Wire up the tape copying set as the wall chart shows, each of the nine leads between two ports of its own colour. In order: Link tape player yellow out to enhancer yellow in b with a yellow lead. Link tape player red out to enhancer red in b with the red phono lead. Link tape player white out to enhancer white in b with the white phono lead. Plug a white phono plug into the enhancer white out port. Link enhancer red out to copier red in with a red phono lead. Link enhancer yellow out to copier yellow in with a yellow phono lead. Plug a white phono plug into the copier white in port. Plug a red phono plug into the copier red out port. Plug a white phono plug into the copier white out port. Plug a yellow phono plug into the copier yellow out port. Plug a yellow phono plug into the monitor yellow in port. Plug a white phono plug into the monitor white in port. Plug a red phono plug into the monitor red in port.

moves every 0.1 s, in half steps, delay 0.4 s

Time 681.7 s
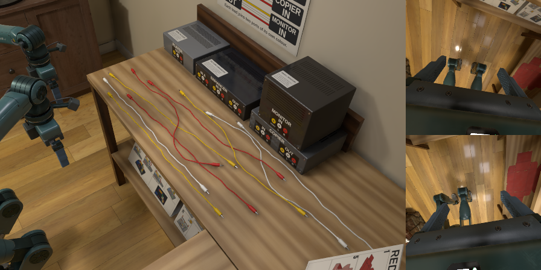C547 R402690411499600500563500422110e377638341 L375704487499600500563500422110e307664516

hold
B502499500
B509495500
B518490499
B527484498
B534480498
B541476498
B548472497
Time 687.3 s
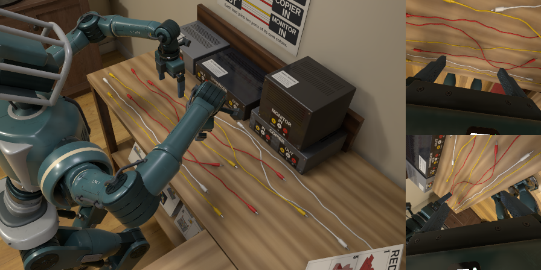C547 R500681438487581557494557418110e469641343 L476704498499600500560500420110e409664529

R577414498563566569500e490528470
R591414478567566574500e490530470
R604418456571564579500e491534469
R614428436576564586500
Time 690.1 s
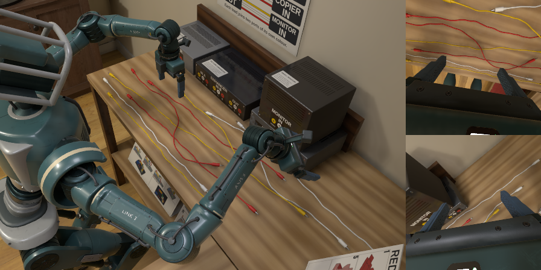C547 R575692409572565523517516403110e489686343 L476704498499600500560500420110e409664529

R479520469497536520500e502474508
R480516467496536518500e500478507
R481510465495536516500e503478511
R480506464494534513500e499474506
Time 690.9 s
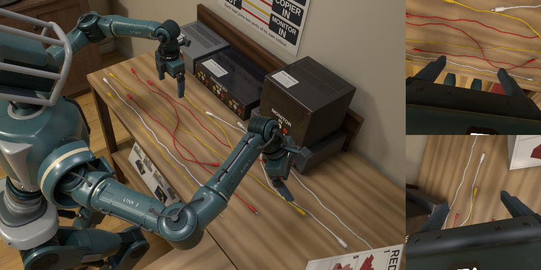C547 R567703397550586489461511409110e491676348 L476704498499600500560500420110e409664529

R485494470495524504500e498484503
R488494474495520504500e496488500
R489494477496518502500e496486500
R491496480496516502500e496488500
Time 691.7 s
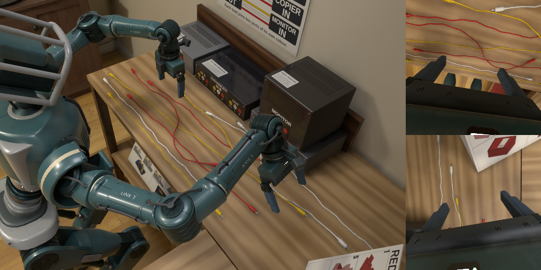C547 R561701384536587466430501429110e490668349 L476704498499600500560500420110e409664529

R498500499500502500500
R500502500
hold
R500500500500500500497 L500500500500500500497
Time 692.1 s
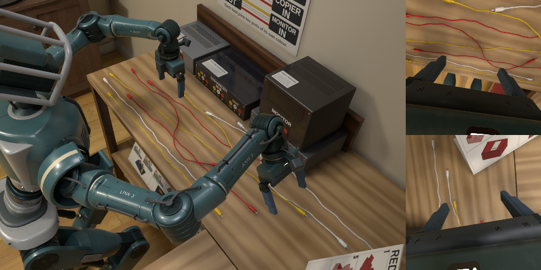C547 R560700382534587463426500433110e489667349 L476704498499600500560500420110e409664529

R502502501 L501500503501496498500
R503504502500500500489 L501502505502490497485
R507508504 L503508511503482495500
R509512508500500500485 L506512518506474494483
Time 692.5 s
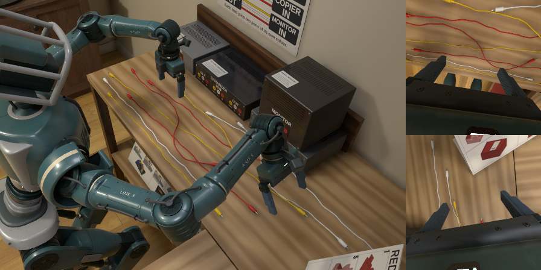C547 R560700382534587463426500433109e489667349 L476704498499600500560500420110e409664529

R513514510 L506514525507468493500
R514516511500500500484 L507516527509466494481
R515516509 L506518529509468494500
R515518509500500500484 L507518530509468494481
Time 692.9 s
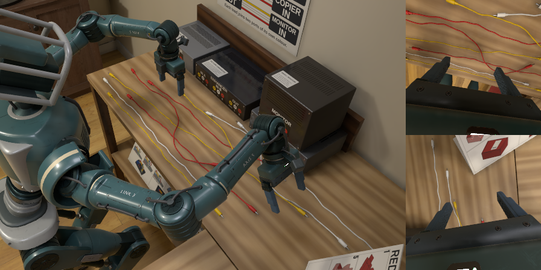C547 R561702382533587463426500433092e490667349 L476705499502600502568500426090e408664529

R514518511 L507518530509466494500
R514518511500500500483 L507518530510466495481
R517520510 L507520535513464494500
R519522511500500500483 L507522539513458494483
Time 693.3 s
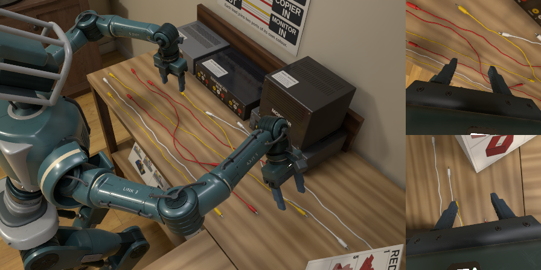C547 R564705384533587463425500433067e491667352 L477708505505599509583501445063e407664531

R521524515 L509526547516450496500
R525528517500500500488 L512530554518442497493
R533540523 L511534558522436499500
R541552529 L513538564522432502500
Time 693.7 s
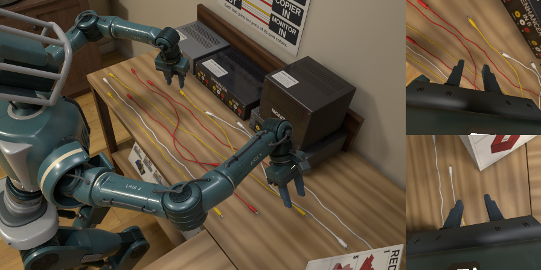C547 R567709387533587463425500433041e493668355 L479713512506598519595500469035e407664531

R544562532 L510544565523432505500
R543566529e517520560 L510548560522434506500
R531562522e512524545 L508548545519446507500
R518550513e508522526 L506548529512460507500
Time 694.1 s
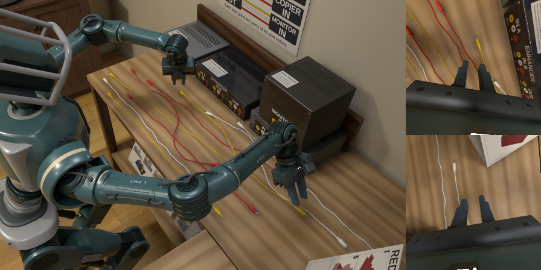C547 R573717391533587463425499433025e496669362 L481719524495594533599501512023e411666528

R509536505 L503540514507476504500
R503520502 L500526504503490502500
R500508500 L500512500503498499500
hold
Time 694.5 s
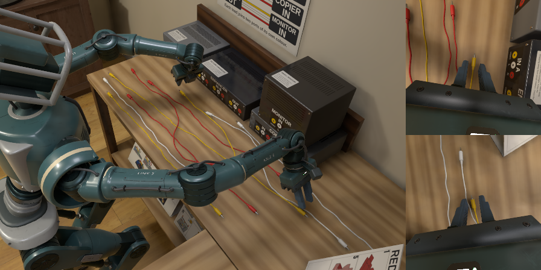C547 R581730396532587462425499433025e500674374 L483729535474588540585500553023e421674518

L500500500500500500500
hold
hold
hold
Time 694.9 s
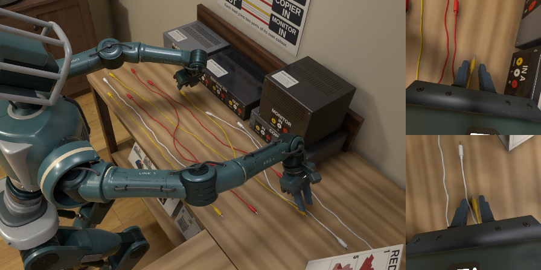C547 R581734397533587463426499433025e501676376 L483734536470587540580500560023e425680513

hold
R504502493500498500493 L502506501
R510504487501498498484 L501514503
R516506477 L501524503500502500500
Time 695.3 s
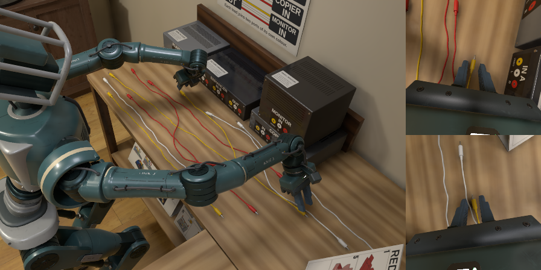C547 R581734397533587463426500433025e501676376 L483734536470587540580500560023e425680513

R520508475500498500489 L500532504
R520518475 L500536504500502500500
R516528482498498499500 L501534503
R509532489 L501526503
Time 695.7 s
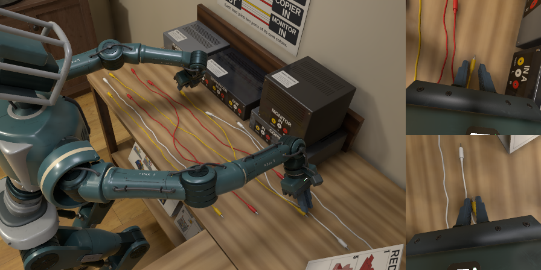C547 R583734395534587463426500433008e501677375 L483736537470587540580500560023e425681513

R502532497 L502520501
R500526500 L500514500
R502518501 L501508498
R507508504 L500506500
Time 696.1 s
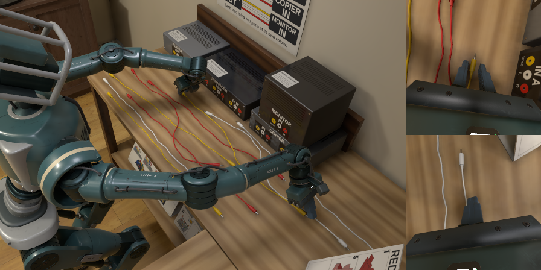C547 R586739390534586463427500432000e501680376 L483743537470587540581500559023e425684513

R508504510500500500521
R506502509
hold
hold
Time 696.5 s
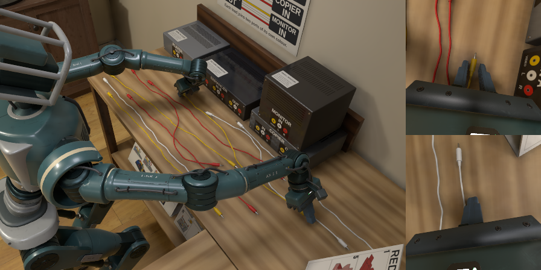C547 R587743390534586463427500432000e502682376 L483745537471587541581500559023e425686513

hold
hold
R499500502
R490500513
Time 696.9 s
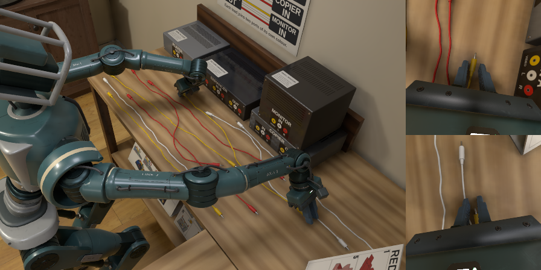C547 R588744392534586463427500432021e502683379 L483745537470587540581500559023e425686513

R479500522
R476500528
R477500526e497486493
R479500522
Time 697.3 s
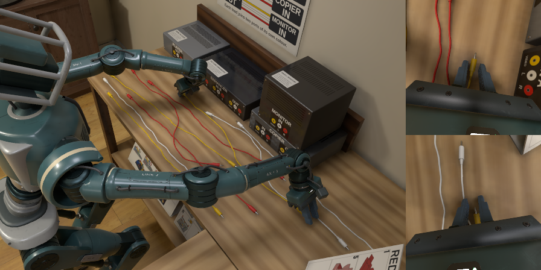C547 R587744392534586463427500432021e502683379 L483745537470587540581500559023e425686513

R483500520
R487504513502500501500
R491506511
hold
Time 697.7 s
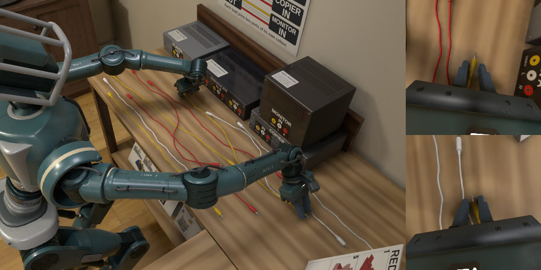C547 R583744396535586463427500432021e502681377 L483745537470587541581500559023e425686513

hold
hold
hold
R499504502499498502479 L500506500500502500477
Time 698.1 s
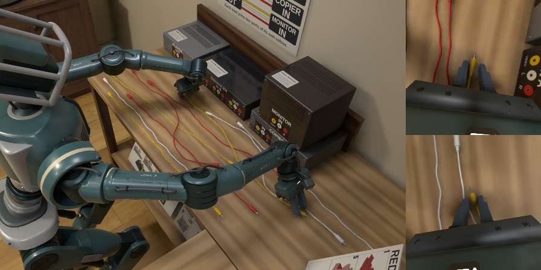C547 R580744400535586464427501432021e501680376 L483745537471587541581500559023e425686513

hold
hold
hold
hold
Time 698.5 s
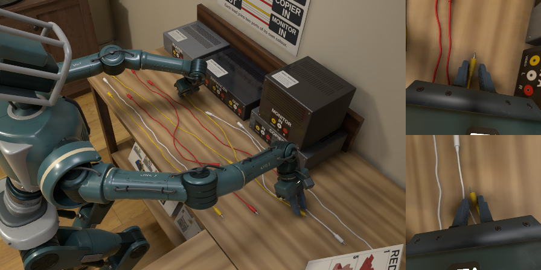C547 R580744400535586464427501432021e501680376 L483745537471587541581500559023e425686513

hold
R496494500500500500500 L500500500
R491480499500498500500 L499492497
R483456497501496498500 L497480493500502500500
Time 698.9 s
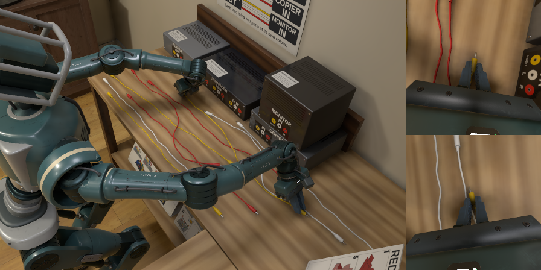C547 R580744400535586464427500431011e501680376 L483745537471586541581500558011e425686513

R475440499501494498500 L495468490
R463432510500490500500e485462463 L491460488500504500500
R454434528500486500500 L489454487499506502500
R444446557503480499500 L485450491499510502500
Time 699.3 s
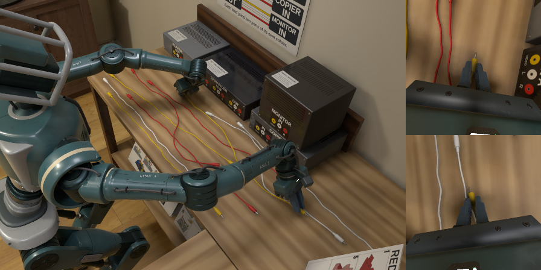C547 R578741400535586464428500431011e501679374 L483744537471586541581500558011e425685514

R438460582503472499500 L483448497499514502500
R435468599503468499500e496478507 L478450513499522502500
R433472606503466499500e498476518 L473452528498530503500
R431474610504466498500e501476529 L469458542498538503500
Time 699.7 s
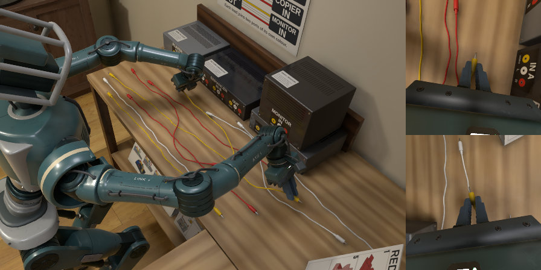C547 R572728402539586467433502426011e498672366 L481736535472586542583500556011e422679517

R431476610505466499500 L469462551499544506500
R432480611504466500500 L470468557499548506500
R431482613504464500500 L469472558499548506500
R433484614504464500500e502480555 L470478561500548504500
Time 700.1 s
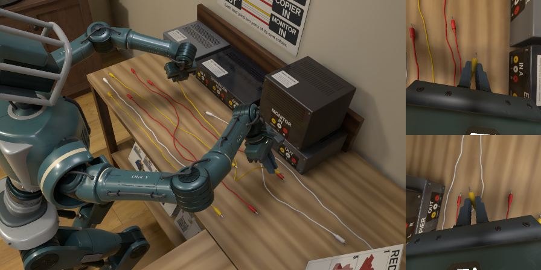C547 R556720424547586480454504411011e497668367 L476724538479586546592502538011e415671524

R433486614505466499500e498478560 L470482564501548505500
R435490615505466499500e499486567 L472486565501548505500
R435496617504464500500e498494569 L472490565501548505500
R438500617504464500500e495496574 L475494567502548504500
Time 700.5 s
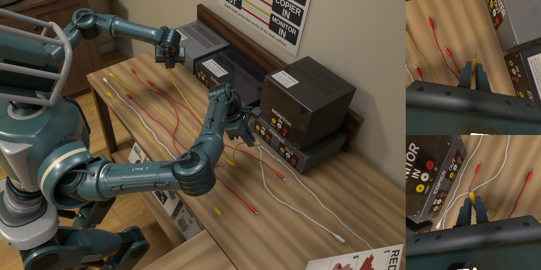C547 R543716445550586493475507404011e498664375 L470719548490586549599506509011e402665536

R438502617504466500500e493500577 L477500568502548504500
R439504620504466500500e489504580 L476506570504548505500
R439506620504466500500e484506579 L479510569504546505500
R439508620504464500500e480514582 L484512568504546505500
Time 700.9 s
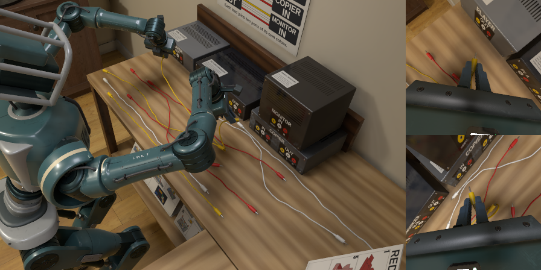C547 R527714472550586510503510401011e498661389 L464715563507586550595510469011e387663544

R441508616506466501500e477516580 L491514565502542504500
R446512615506466501500e474520578 L501516557503536502500
R457512609504468500500 L509516547503528502500
R480518591503472502500 L514516534503520502500
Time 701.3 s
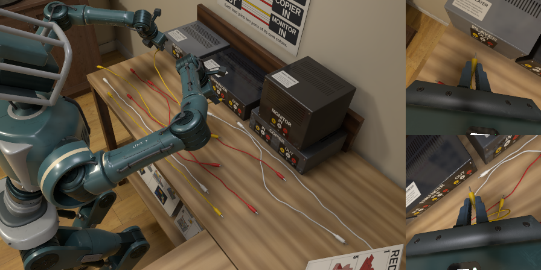C547 R514716497545586524528513405011e495661406 L459717578521586547578514439011e373666550

R503522568503478502500 L517512522502512501500
R517518541503486499500 L514508511500506500500
R516510519501492498500 L509504505500504500500
R510504506 L502502504
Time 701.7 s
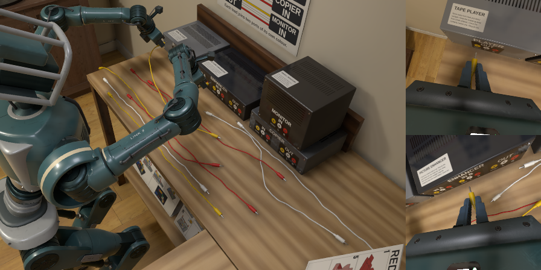C547 R503718521536586537549516415011e489665423 L459720589531585542561516422011e369671552

hold
hold
hold
hold
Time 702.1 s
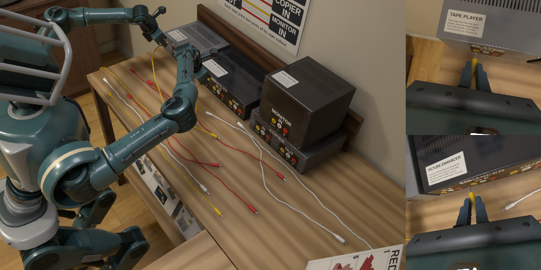C547 R505721529532585541557517420011e487671431 L462722592533585541557517420011e371672552

hold
L498500499
hold
hold
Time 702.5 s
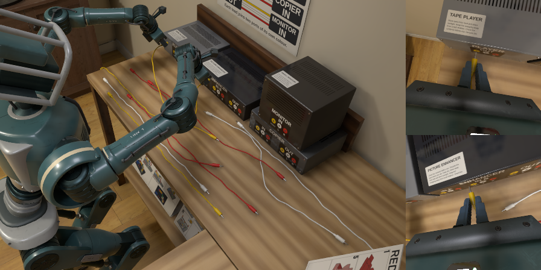C547 R505722529532585541557517420011e487672431 L462722592533585541557517420011e371672552

hold
R501510503 L502510501
R501522505 L501522503
R503540511 L502542504
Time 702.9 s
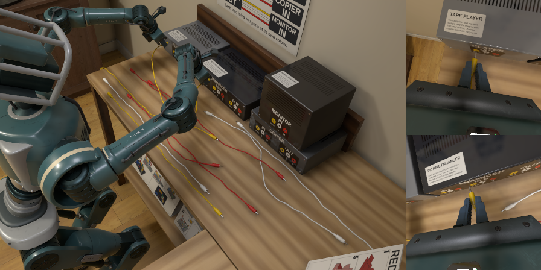C547 R505722529532585541557517420011e487672431 L462722592532585541557517420011e371672552

R504550512 L504552505
R504552512 L506554506501500498500
R505544510 L507544507
R505532508e494512510 L507530504
